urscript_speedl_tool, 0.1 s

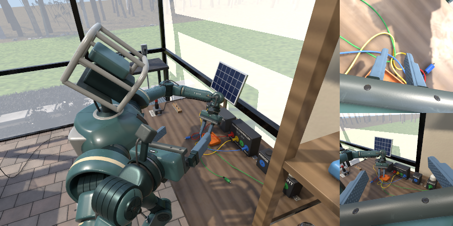R 13 292 372, 54 7 84, 84 -18 -52, 110. L 151 684 874, -38 84 -40, -78 -5 63, 31. Base. Camera 1575, -3 52 85, 100 6 0

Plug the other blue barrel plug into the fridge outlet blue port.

speedl(in_tool([0.000, 0.000, 0.000, 0.00, 0.00, 0.00]), a=5) # right
rq_move(0) # right
speedl(in_tool([-0.037, 0.105, 0.013, -0.31, -0.05, 0.62]), a=5) # left
rq_move(184) # left
set_base([0.000, 0.000, 0.00])
